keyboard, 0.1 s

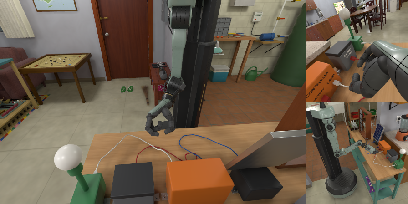R 33 439 415, 19 62 -76, -97 0 -24, 10, tips 22 36 128, 23 77 130, 8 52 89, -14 49 80. Base. Camera 557, -1 55 84, 100 1 0

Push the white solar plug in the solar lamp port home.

> a23 s3 i1 e1
